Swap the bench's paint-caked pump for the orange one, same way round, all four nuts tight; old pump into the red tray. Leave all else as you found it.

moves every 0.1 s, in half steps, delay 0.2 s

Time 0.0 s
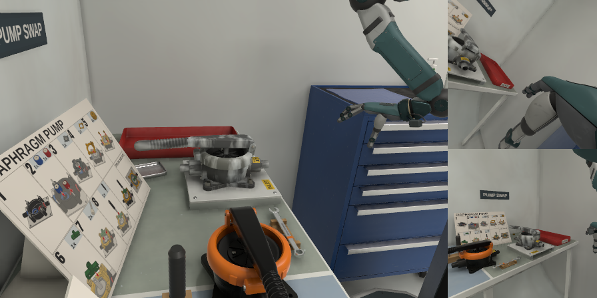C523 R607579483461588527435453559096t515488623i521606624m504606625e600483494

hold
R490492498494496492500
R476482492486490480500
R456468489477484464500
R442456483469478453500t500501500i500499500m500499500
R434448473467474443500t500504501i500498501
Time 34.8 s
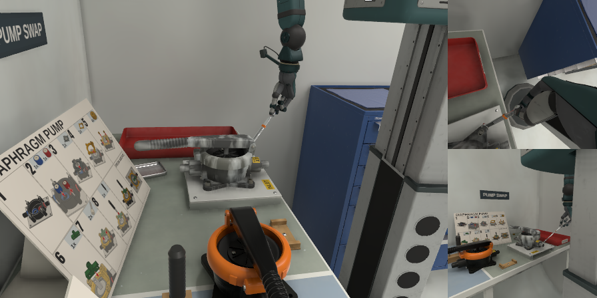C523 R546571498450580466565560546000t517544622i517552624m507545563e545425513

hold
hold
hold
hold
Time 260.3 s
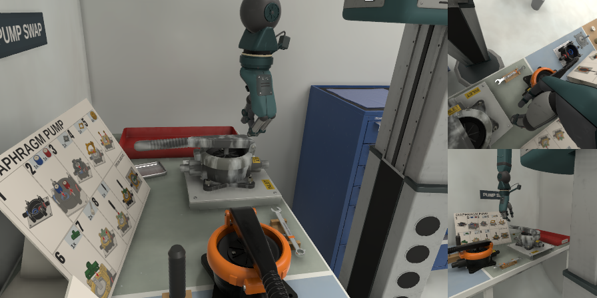C523 R516556419474580554534560428011t515529625i515565626m506543574e530410417

hold
R500504500
R500514500e500514500
R500528500e500528500
R500542500e500542500
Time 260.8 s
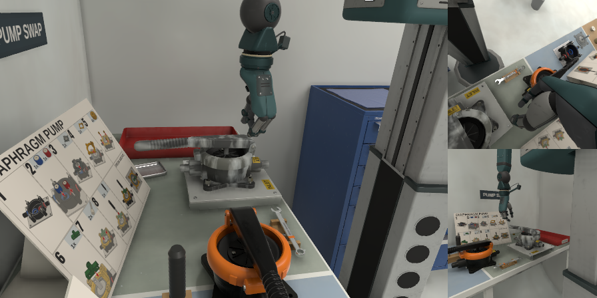C523 R516556419474580554534560428011t515529625i515565626m506543575e530410417

R500552500e496552498
R500552500e496552498
R500546500e498546498
R500542500e500542500
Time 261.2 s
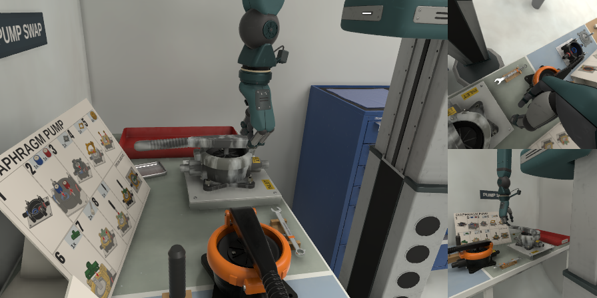C523 R516564419474580554534560428011t515529625i515565626m506543575e529418416

R500544500e500544500
R500544500e500544500
R500542500e500542500
R500538502e500540500
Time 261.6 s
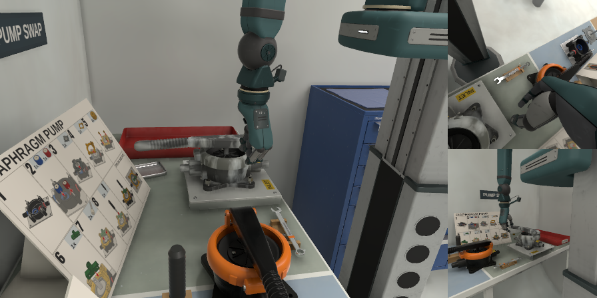C523 R516574419474580554534560428011t515529625i515565626m506543575e529428416

R500538502e500538500
R500534500e504534502
R500522500e508524502
hold
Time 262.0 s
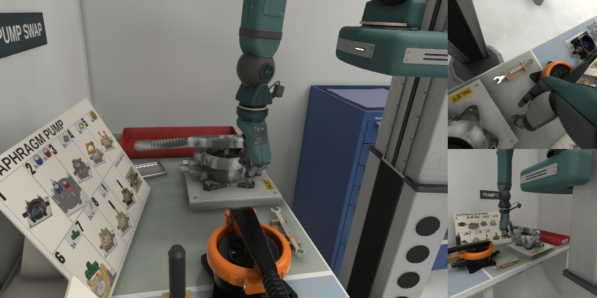C523 R516582419474580554534560428011t515529625i515565626m506543575e529436416

hold
hold
hold
hold
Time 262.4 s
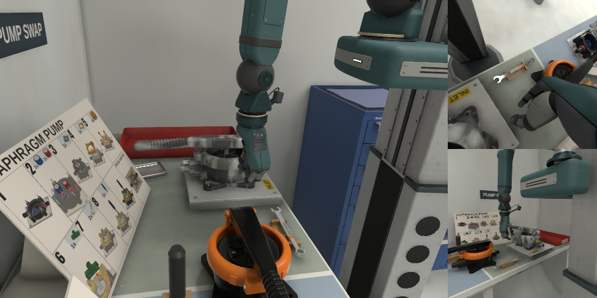C523 R516585419474580554534560428011t515529625i515565626m506543575e530439417

R484510512508492482500
R462520529515482464500
R439530543517472442500
R427534551513466428500
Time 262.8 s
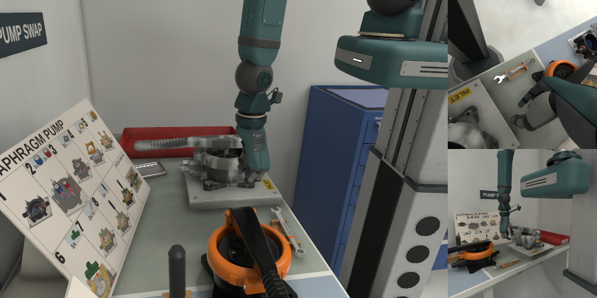C523 R515586420476580556538560430011t515529625i515565626m506543575e529440417

R429532553503468424500
R435530547497474428500
R445532541491482436500
R457536539489488446500
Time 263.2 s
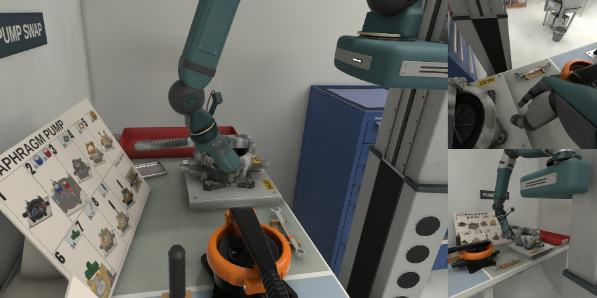C523 R502592430502581559576538447011t515529625i515565626m506543575e516462425

R471538535489492458500
R488538526494498476500
R502536514498500490500
R506524504
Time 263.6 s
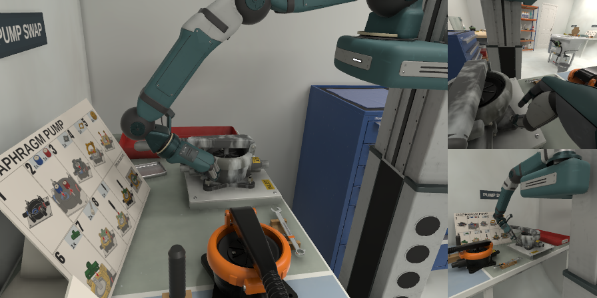C523 R494598438526579555588503453011t515529625i515565626m506543575e513495434

hold
R500502498500500502500
hold
hold
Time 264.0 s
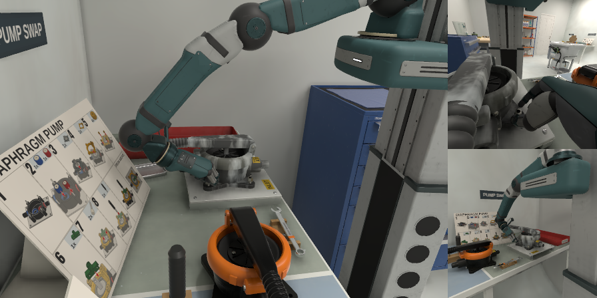C523 R494604441532578553588495453011t515529625i515565626m506543575e514505436

Rt500502499i500498499
Rt500502500i500498500
R498500498t500505500i500495500
hold
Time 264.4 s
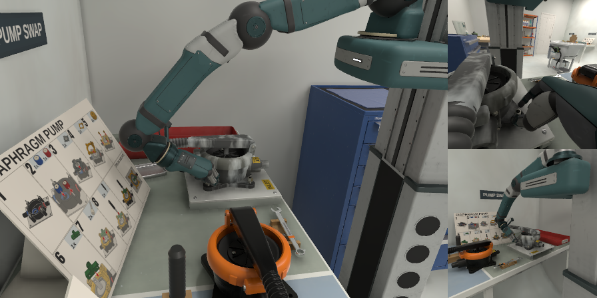C523 R494604441532578553588496453011t515529625i515565626m506543575e514504436

Rt500503500i500495500
Rt500499500i501494500
hold
Rt500502500
